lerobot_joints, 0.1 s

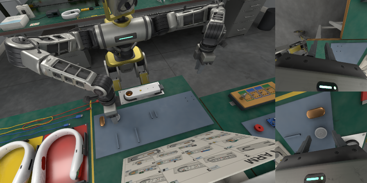R joints 117 35 -123 106 -72 70 -28, 427 -154 795, 0 0 -100, -100 1 0, 70. L joints 136 80 -125 124 102 -95 118, 331 332 854, 0 0 -100, 97 -26 0, 26. Torso joints 240. Base. Camera 754 -96 1325, -62 13 -77, 27 96 -6
{"right_j1.pos": 117.3, "right_j2.pos": 35.4, "right_j3.pos": -123.0, "right_j4.pos": 106.1, "right_j5.pos": -72.1, "right_j6.pos": 69.5, "right_j7.pos": -28.4, "right_grip.pos": 63, "left_j1.pos": 136.0, "left_j2.pos": 79.7, "left_j3.pos": -124.9, "left_j4.pos": 124.2, "left_j5.pos": 102.2, "left_j6.pos": -94.6, "left_j7.pos": 117.5, "left_grip.pos": 23, "t1.pos": 240.3, "forward.pos": 0.0, "left.pos": 0.0, "turn_left.pos": 0.0}

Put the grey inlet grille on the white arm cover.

{"right_j1.pos": 116.7, "right_j2.pos": 35.3, "right_j3.pos": -123.3, "right_j4.pos": 106.1, "right_j5.pos": -72.6, "right_j6.pos": 69.0, "right_j7.pos": -28.2, "right_grip.pos": 57, "left_j1.pos": 136.0, "left_j2.pos": 79.7, "left_j3.pos": -124.9, "left_j4.pos": 124.2, "left_j5.pos": 102.2, "left_j6.pos": -94.6, "left_j7.pos": 117.5, "left_grip.pos": 23, "t1.pos": 240.3, "forward.pos": 0.0, "left.pos": 0.0, "turn_left.pos": 0.0}
